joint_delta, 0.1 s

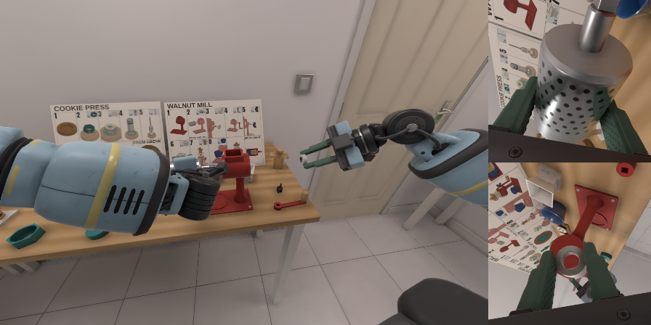R joints 60 74 -10 115 -76 64 116, 508 -327 188, 53 62 -58, -80 15 -58, 29. L joints 146 0 -125 99 44 -80 -152, 633 13 149, 93 17 -32, -33 5 -94, 58. Torso joints 391. Base. Camera 204 -31 434, 78 -28 -55, -34 -94 0

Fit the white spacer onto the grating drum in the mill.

R498501501500501499499471 L493468515473516493488490 B500500500
